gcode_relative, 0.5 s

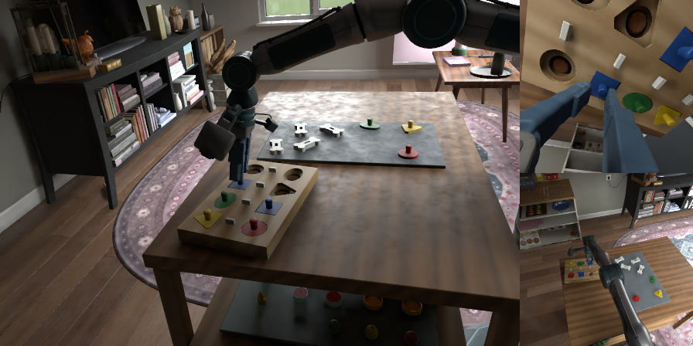R 819 116 62, 14 8 -99, -7 100 7, 25. Base. Camera 483 920 529, 29 -83 -47, -96 -28 -8

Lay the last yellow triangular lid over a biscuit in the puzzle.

G91 G1 X-71.1 Y-72.8 Z20.8 A-0.1 B1.3 C0.0 S25.2
